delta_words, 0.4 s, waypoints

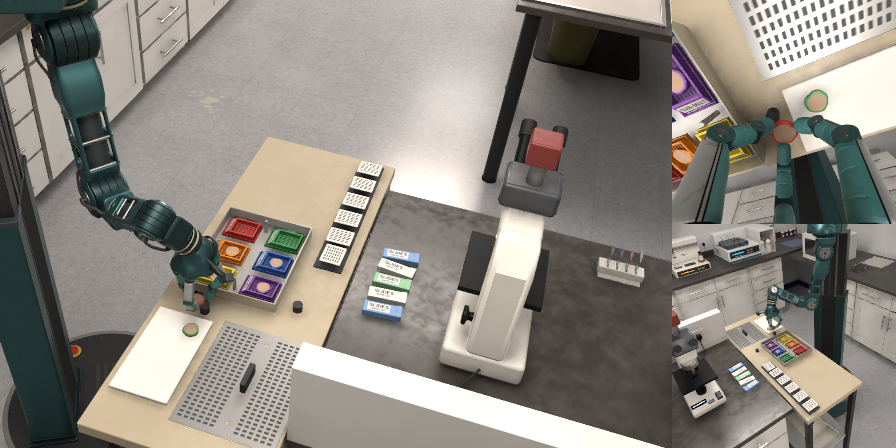R -196 1187 1078, -1 100 0, -93 0 -36, 29, tips 0 -22 152, 20 11 152, -21 12 152. Base. Camera 2136, 5 66 75, 100 -8 0

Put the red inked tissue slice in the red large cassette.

R right 45 away 155 ccw 1 close 15t500505498i494497497m506496497 B500500500
